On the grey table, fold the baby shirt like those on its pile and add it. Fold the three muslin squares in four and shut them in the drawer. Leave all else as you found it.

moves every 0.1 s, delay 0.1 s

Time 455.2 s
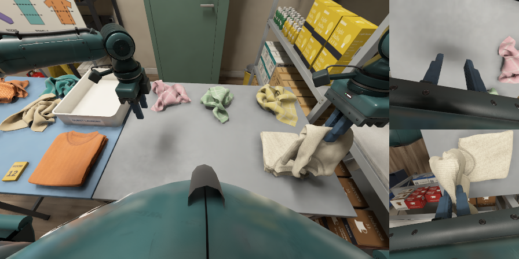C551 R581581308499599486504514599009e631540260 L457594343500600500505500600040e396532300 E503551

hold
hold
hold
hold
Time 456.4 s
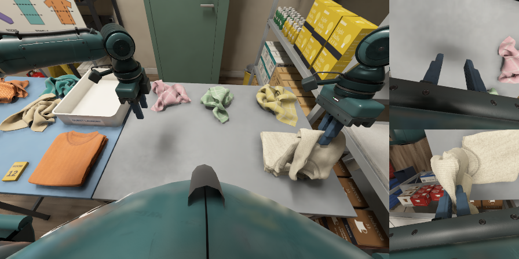C551 R582588309498596471504529596009e628542265 L457594343500600500505500600040e396532300 E503551

R500513504492500500500
R500513504494500500500
R500512504495500500500
R501510505495500500500
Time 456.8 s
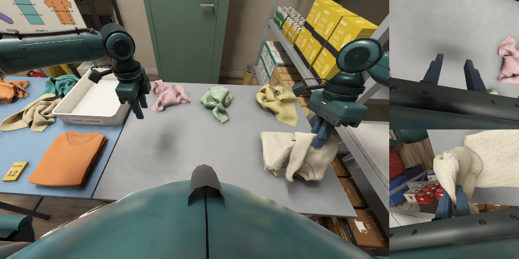C551 R582593311498593464504536593009e626545270 L457594343500600500505500600040e396532300 E503551

R501509508496499500500
R501509511496500500500
R500508513496500500500
R500508515497500500500e492498513
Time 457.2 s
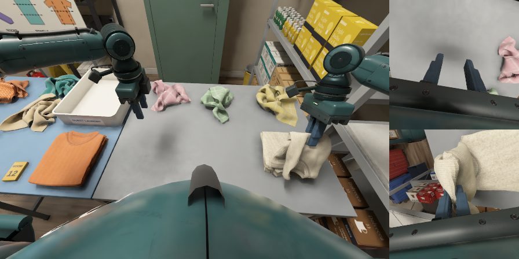C551 R582597315498591458504542591009e623547275 L457594343500600500505500600040e396532300 E503551

R501508517498500500500e491493515
R501508517498500500500
R500508517497500500500
R500509516e488501515
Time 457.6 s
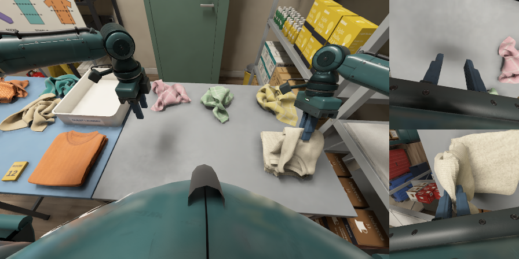C551 R582600322498589455504545589009e619546281 L457594343500600500505500600040e396532300 E503551

R501510515498500500500e489496514
R501512514498500500500e489497513
R500514513497500500500e488503512
R500516513e487509512
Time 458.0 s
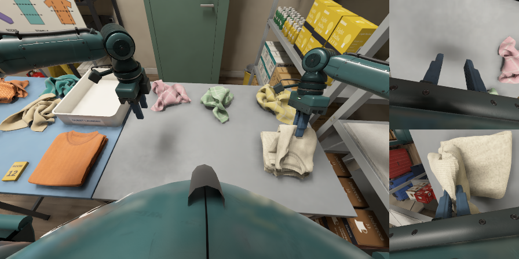C551 R583606329498587451504549587009e613546287 L457594343500600500505500600040e396532300 E503551

R501518513498500500500e486511512
R501519512498500500500e485510513
R500520512498499500500e484508513
R500518511498499500500
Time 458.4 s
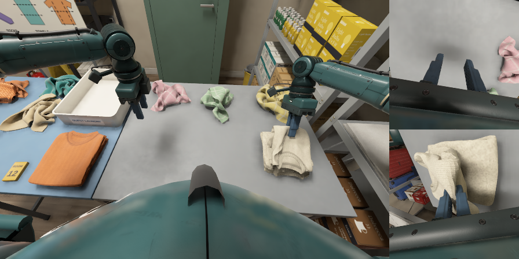C551 R583614334498586449504551586009e607550292 L457594343500600500505500600040e396532300 E503551

R500516510498500500500
R501514508
R501511506499500500500
R500507503
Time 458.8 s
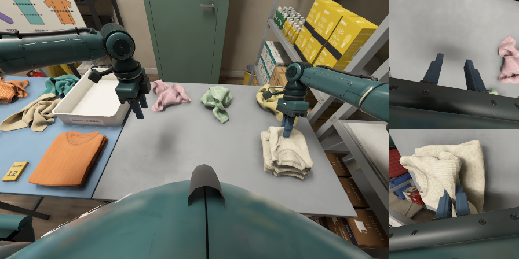C551 R583620338498585447504553585009e601553296 L457594343500600500505500600040e396532300 E503551

hold
R500500500
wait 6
R500500499499500500500
R500501499
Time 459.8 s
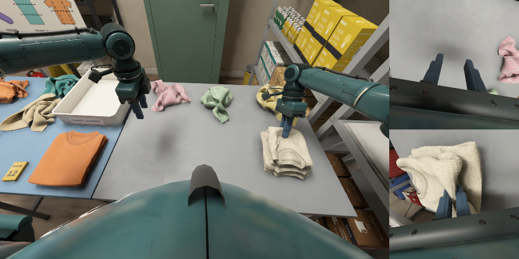C551 R583620338498585447504553585009e601553296 L457594343500600500505500600040e396532300 E503551

R499502500
R499503500
R499503500
R500502500500500500508
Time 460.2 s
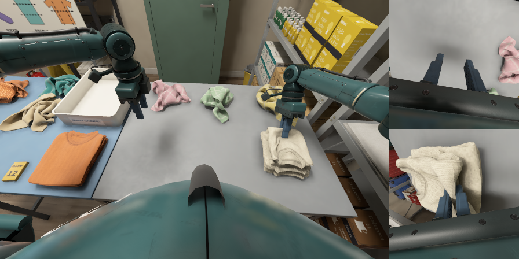C551 R583621338498585447504553585009e600554297 L457594343500600500505500600040e396532300 E503551

R500501500
R500501500500500500515
R500500500500500500504
hold
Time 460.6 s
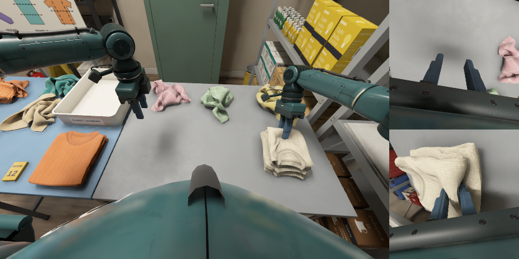C551 R583621338498585447504553585017e600554297 L457594343500600500505500600040e396532300 E503551

R500500501500500500505
R500499501500500500508
hold
R500500500500500500507
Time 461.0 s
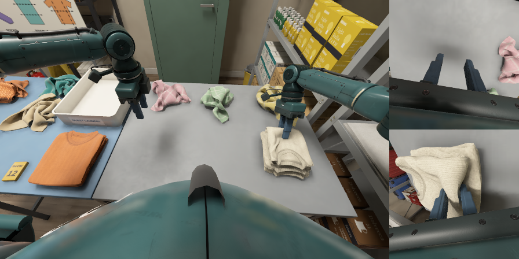C551 R583621338498585447504553585023e600554297 L457594343500600500505500600040e396532300 E503551

R500500501
R500498502500500500505
R500496503
R500493505501500500503
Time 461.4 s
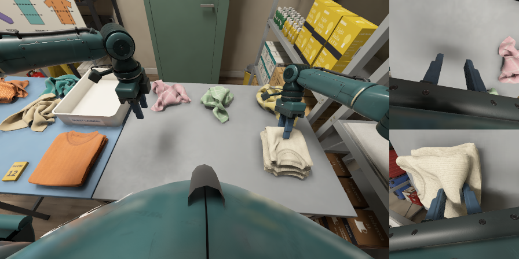C551 R583620339498585447504553585032e599554297 L457594343500600500505500600040e396532300 E503551

R501490506502500500500
R501487508503500500500
R501485509504500500500
R500484509504500500505
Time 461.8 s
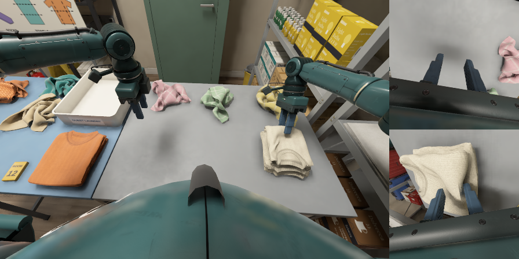C551 R583615342498587451504549587035e600551297 L457594343500600500505500600040e396532300 E503551

R500486508504500500500
R498487508505500500500
R494487507506500500500
R488487506507500500500
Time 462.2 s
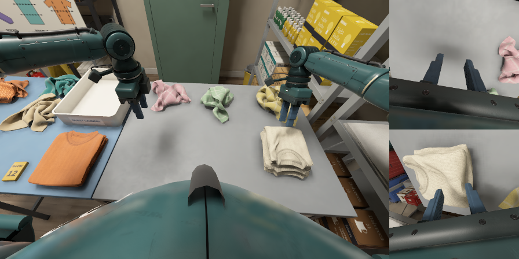C551 R582609345498590457504543590040e601548297 L457594343500600500505500600040e396532300 E503551

R482486506509500499500
R477486506511500499500e507488496
R472487505513500500500
R470487505513500500500
